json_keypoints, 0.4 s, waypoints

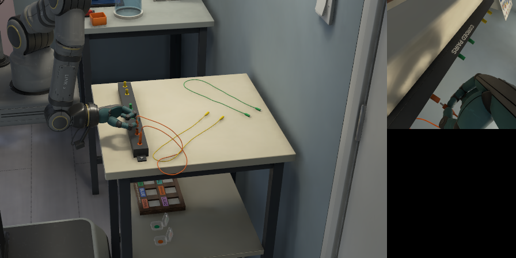R 325 -216 61, 85 -48 -21, 51 86 8, 0, tips 15 30 91, 16 44 92, 5 38 52. Base. Camera 140 -1699 965, 19 83 -52, 98 -21 3
{"arm": {"points": [223.3, -158.7, 86.9, 320.2, -225.0, 60.3, 330.3, -207.9, 62.0], "thumb": [14.9, 30.5, 90.9], "index": [15.7, 44.2, 92.2], "middle": [5.5, 38.3, 51.9]}, "base": [0.0, 0.0, 0.000]}

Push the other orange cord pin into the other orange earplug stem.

{"arm": {"points": [223.7, -158.8, 86.1, 320.7, -225.1, 59.6, 330.8, -207.9, 61.3], "thumb": [16.0, 42.0, 85.3], "index": [18.7, 31.8, 83.3], "middle": [5.5, 37.3, 52.8]}, "base": [0.9, 0.3, 0.001]}
